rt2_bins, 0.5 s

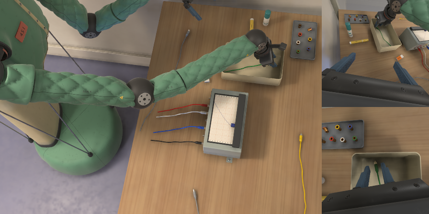R 1075 52 47, 45 2 -89, 4 -100 0, 32. L 796 241 184, 59 -44 -67, -56 -83 4, 110. Camera 791 -805 1735, -11 36 -93, 99 2 -11

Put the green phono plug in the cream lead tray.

0 93 119 201 129 115 128 70 128 128 128 128 128 128 0
